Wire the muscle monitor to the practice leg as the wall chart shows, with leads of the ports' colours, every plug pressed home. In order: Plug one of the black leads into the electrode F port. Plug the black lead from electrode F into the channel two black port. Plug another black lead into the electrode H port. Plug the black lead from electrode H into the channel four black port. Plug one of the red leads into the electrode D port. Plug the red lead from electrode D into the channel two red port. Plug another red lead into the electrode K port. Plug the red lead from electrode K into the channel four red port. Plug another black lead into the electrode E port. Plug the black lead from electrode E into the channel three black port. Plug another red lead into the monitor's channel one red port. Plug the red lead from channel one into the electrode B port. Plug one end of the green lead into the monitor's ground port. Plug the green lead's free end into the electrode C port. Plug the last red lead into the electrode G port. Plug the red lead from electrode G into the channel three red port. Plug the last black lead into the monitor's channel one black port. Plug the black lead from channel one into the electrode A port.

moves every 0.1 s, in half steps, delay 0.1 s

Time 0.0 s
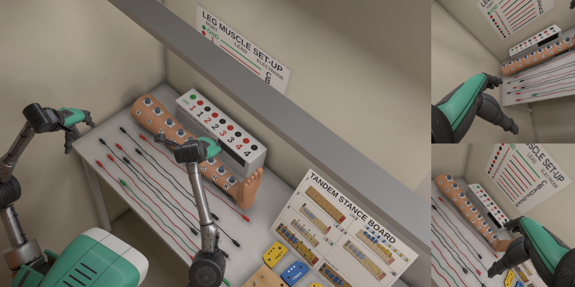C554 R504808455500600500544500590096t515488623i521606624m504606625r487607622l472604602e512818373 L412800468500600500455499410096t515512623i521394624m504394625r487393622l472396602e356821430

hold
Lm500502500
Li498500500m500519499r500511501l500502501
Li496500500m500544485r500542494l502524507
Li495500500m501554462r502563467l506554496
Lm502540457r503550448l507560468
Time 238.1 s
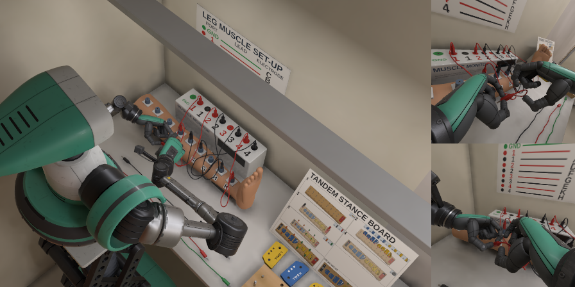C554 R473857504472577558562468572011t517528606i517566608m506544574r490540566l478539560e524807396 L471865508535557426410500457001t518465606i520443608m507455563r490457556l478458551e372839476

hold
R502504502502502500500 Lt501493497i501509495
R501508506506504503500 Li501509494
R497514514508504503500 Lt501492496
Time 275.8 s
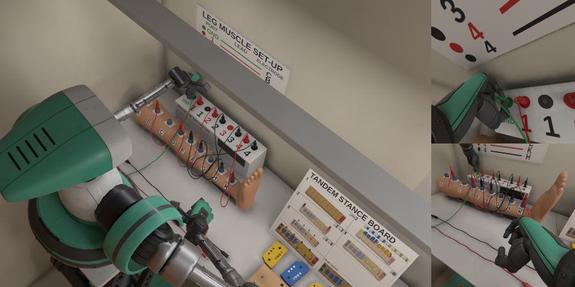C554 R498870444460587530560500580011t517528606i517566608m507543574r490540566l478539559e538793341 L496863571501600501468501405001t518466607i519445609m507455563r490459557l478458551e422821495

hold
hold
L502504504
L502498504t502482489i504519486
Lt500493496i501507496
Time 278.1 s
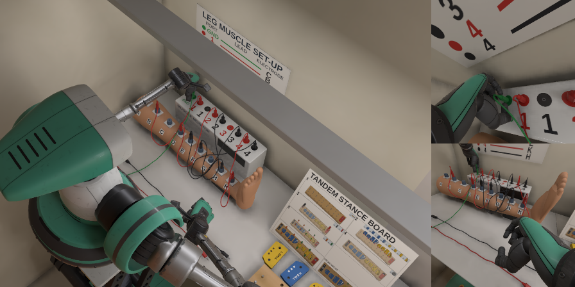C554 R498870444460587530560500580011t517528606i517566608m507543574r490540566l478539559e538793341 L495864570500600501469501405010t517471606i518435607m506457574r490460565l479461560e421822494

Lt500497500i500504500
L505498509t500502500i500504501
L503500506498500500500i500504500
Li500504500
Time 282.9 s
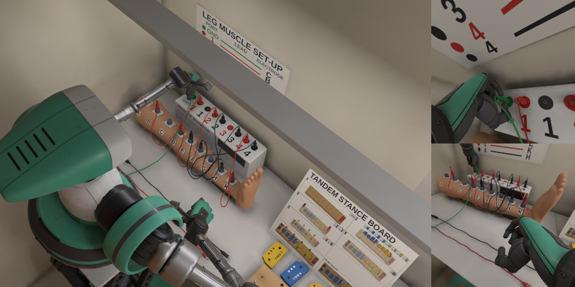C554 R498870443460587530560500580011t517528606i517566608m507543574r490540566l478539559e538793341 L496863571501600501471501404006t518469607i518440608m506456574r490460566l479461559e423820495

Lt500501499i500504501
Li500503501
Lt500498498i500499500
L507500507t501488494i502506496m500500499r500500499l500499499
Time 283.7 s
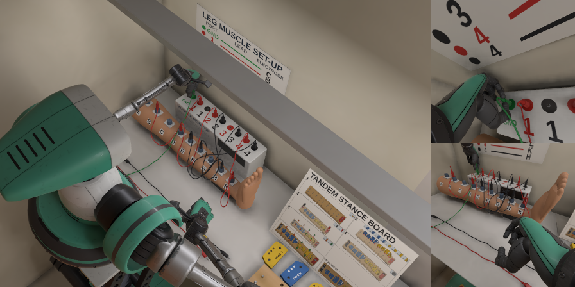C554 R498870444460587530560500580011t517528606i517566608m507543574r490540566l478539559e538793341 L496862573501600500471500404002t517470609i520449608m506456572r490460564l479461557e423819495

Li505520483m500500497r500500497
Lt504474482m500500497r500500497l500500498
hold
Lt504472480i506522481m500500497r500499497l500500498
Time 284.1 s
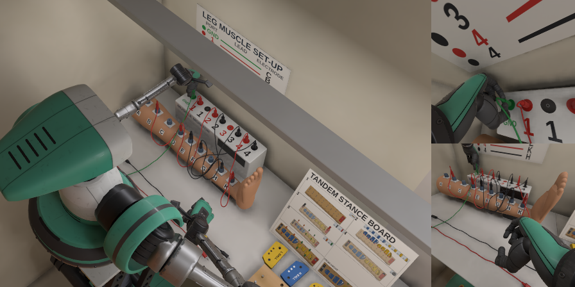C554 R498870444460587530560500580011t517528606i517566608m507543574r490540566l478539559e538793341 L496862573500600500470499405002t517469610i519449609m506456568r490460560l479460554e424819496

L507510511t504471479i506522480m500500497l500499498
L507516513m500500497
L507524515m500500497r499499499
L506530517
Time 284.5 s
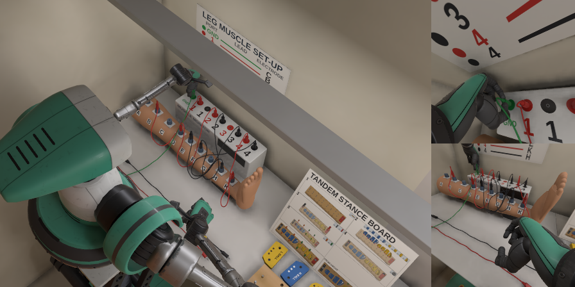C554 R498869443460587530560500580011t517528606i517566608m507543574r490540566l478539559e538793341 L496862573500600500470500405002t517469610i519448609m506456564r490459557l479459552e424819496

L506532517m500499499r500499499l500499499
L506530517
L506518517
L506508517r499498499
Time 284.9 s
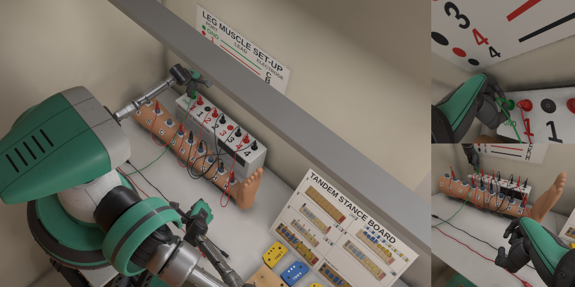C554 R497869443460587531560499580011t517528606i517566608m507543574r490540566l478539559e538793341 L496862573500600500470500405003t517469609i519448609m506455563r490458556l478458551e424818496

L507506515
hold
hold
L505506513
L505506507
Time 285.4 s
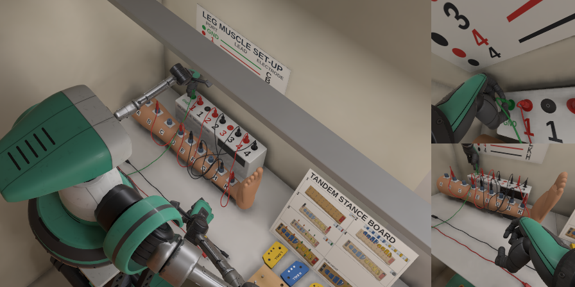C554 R498870443460587530560500580011t517528606i517566608m507543574r490540566l478539559e538793341 L496862573500600499470499405003t517469610i519449609m506455563r490457556l478458551e424819496

L502504502
L500504496t504472480i505522481
L499504492
L499504490
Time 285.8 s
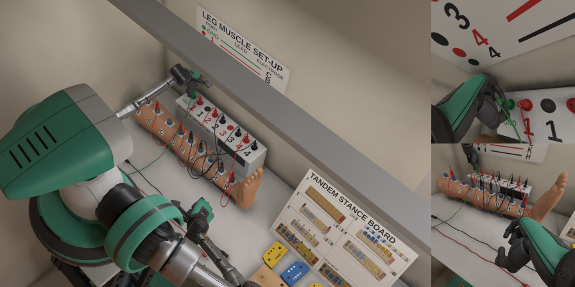C554 R498870444460587530560500580011t517528606i517566608m507543574r490540566l478539559e538793341 L496862572500600500470500405002t517469610i519448609m506455563r490457556l478458551e423820495

L499504490500492500500
L499506492498482500500
L501506492498474502500e510492503
L501506492498470502500t503474482i505522482e509486511
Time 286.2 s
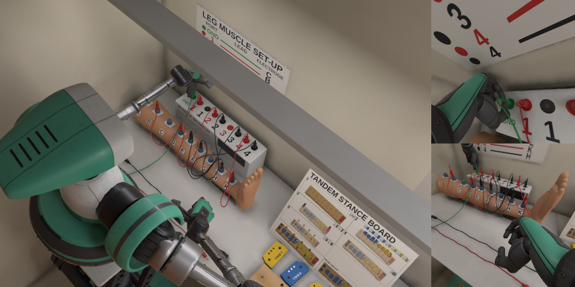C554 R498870444460587530560500580011t517528606i517566608m507543574r490540566l478539559e538793341 L496862572501600501475501403002t517468609i519447609m506455563r490457556l478458551e423821494

L499506492498472502500e509488507
L501504494498476500500e510488505
L501504494498486500500t503481487i504515487m500500502r500501502l500501501
Lt501493494i500500495m500501504r500502506l501502505
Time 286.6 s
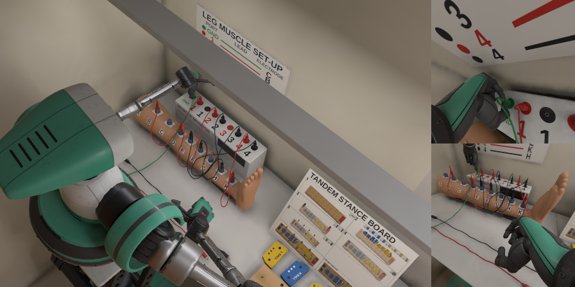C554 R498870444460587530560500580011t517528606i517566608m507543574r490540566l478539559e538793341 L496862572500600500494500400002t517467609i519447609m506455563r490457556l478458551e425818496

Lt500503497i499489498m500503508r500501506l501503506
Lt500506499i499488500m500501508r500502507l501502506
Lt500507500i499489501m500500506
L500498500t500503501i499496501m500499504r500501503l500500503
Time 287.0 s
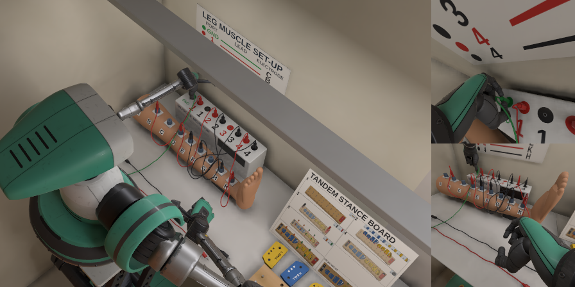C554 R498870444460587530560500580011t517528606i517566608m507543574r490540566l478539559e538793341 L496862571500600500496500400007t517469606i518438607m506457570r490459562l479461557e425818496

Lr500500502
Lt500499500i500502500
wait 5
L498502500
L498504500t500498500i500503500
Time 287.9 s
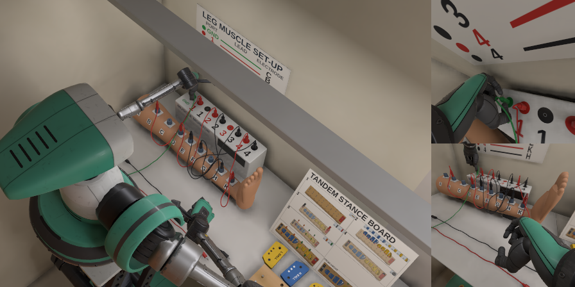C554 R498870444460587530560500580011t517528606i517566608m507543574r490540566l478539559e538793341 L496862571500600499496500400011t517472606i517434608m506456574r490460566l478461560e425818496

L498506500t500496500i501505500
L498506500t500496500i501505500
L498504500502500500500t500497500i501505500
Lt500498500i500505500
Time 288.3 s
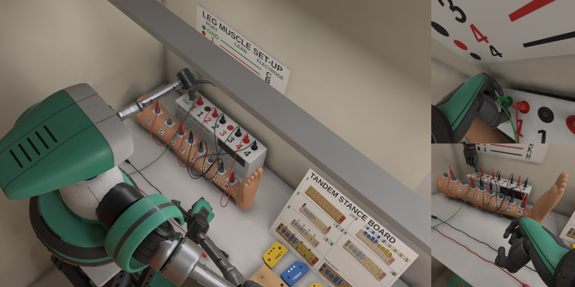C554 R498870444460587530560500580011t517528606i517566608m507543574r490540566l478539559e538793341 L496863571500600499496499400006t517469606i518439608m506456574r490460566l478461560e425818496

Lt500498500i500505500
Lt500502500i500505500
Lt501497498i501504498
Lt502486493i503512492m500500497r500500497l501499498
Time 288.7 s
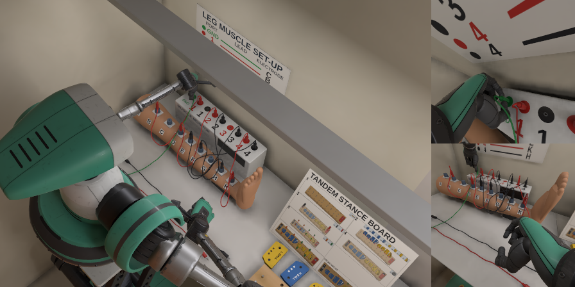C554 R498870444460587530560500580011t517528606i517566608m507543574r490540566l478539559e538793341 L495863571500600500496500400003t517467607i518444609m506456574r490460566l478461560e425818496

Lt503477487i505519486
Lt503476485i505521484m500500497r500500497l501500497
Li505522483m500500497r500500497l501500497
Lt503476484m500500497
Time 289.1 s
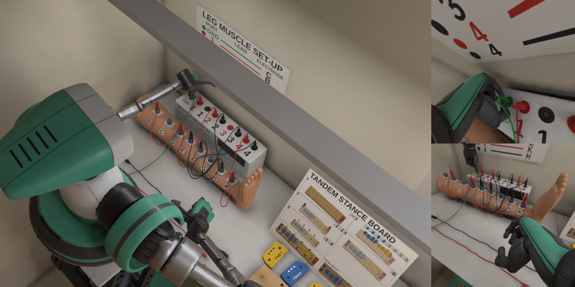C554 R498870444460587530560500580011t517528606i517566608m507543574r490540566l478539559e538793341 L495863571500600500496500400000t518466606i519444608m507456571r490460563l479460557e425818496

Lm500500497r500500497l500500498
Lt503476484i505523482m500500497r500500497l500500498
hold
L500506500m500500497r500499497l500499498
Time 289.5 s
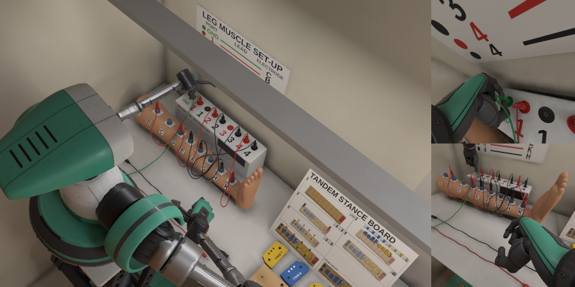C554 R498870444460587530560500580011t517528606i517566608m507543574r490540566l478539559e538793341 L495863571500600500496500400000t518465606i519444609m507456567r490460560l479460554e425818496

L500512500
L500518498m500500497l500499498
L500524498
L500528500498500502500t503476484m500499498r500499499l500499499
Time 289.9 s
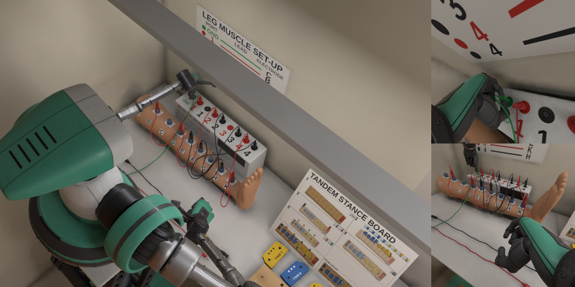C554 R498870444460587530560500580011t517528606i517566608m507543574r490540566l478539559e538793341 L495864571500600501496501400000t518465606i519444609m507456564r490459557l478459552e425818496

L500532500
hold
Lr500498499
L500516500
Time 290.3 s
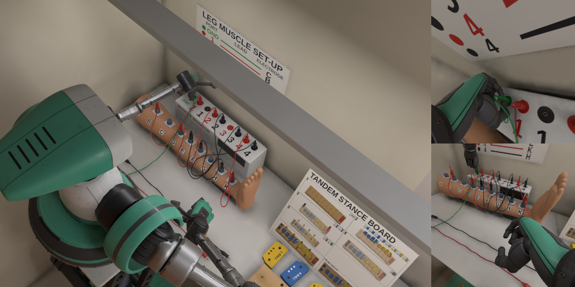C554 R498870444460587530560500580011t517528606i517566608m507543574r490540566l478539559e538793341 L495865571501600501496501400001t517465606i519444608m507455562r490458556l478458551e425818496

L500508500
L500506500
hold
hold
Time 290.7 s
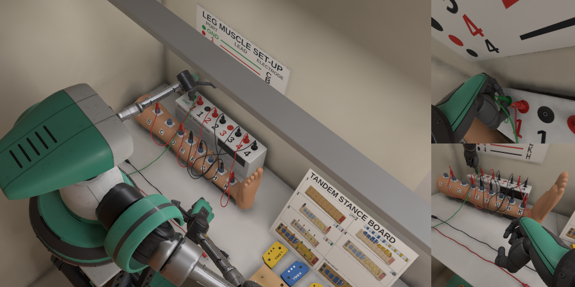C554 R498870444460587530560500580011t517528606i517566608m507543574r490540566l478539559e538793341 L495865571500600501496501400001t517465606i519444608m507455562r490457556l478458551e425818496

hold
L502504500t502482490i503517488m500500503r499501502l500500501
Lt501495497i501502496m500501506r500501504l501502505
L502502500t500505500i499492499m500501510r500503508
L500492498t500507501i498490500m500501508r500501505l501502506
L498476498t500508502i498490501m500500506
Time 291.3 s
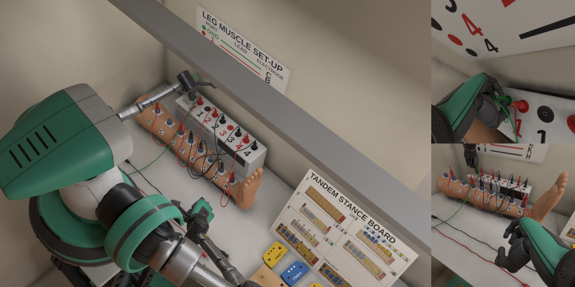C554 R498870444460587530560500580011t517528606i517566608m507543574r490540566l478539559e538793341 L495865571500600500496500400002t517466605i519442607m507456569r490459560l479460555e425818496

L494452495t500504500i499496500r500500502l500500502
L489438487500498500500t500501500r500500502l500500502
L475446467500494500500t500499500i500501500r500500502l500500501
L457468446500492500500t500499500r500500502
